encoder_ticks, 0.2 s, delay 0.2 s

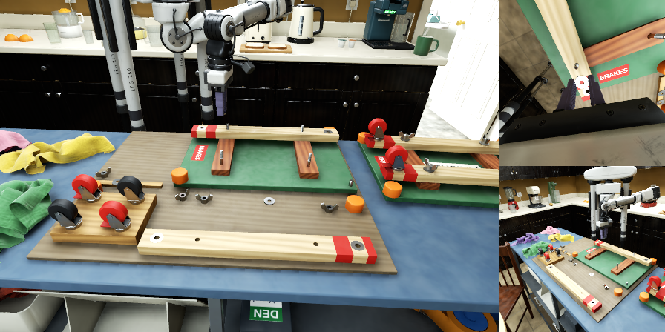R joints -71 105 84 139 75 82 -115, 551 -3 932, 0 -1 -100, 74 -68 0, 23. Torso joints 617. Base. Camera 1288 -400 1263, -70 47 -54, 55 83 2
1237,3243,3006,3631,2907,2983,739,23,617,0,0,2048

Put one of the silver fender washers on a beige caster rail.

1219,3221,3066,3629,2968,2961,766,1,617,0,0,2048
